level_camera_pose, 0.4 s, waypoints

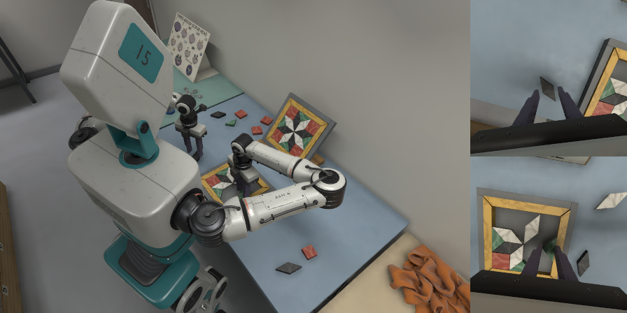R 12 881 617, 0 100 0, 57 0 -82, 33. L -198 880 834, 0 100 0, 87 0 -49, 48. Camera 927, -2 74 67, 100 2 0
R503720404500600500557500418033 L450720458500600500587500451048

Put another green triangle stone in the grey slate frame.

R503722404500600500557500418028 L451720458
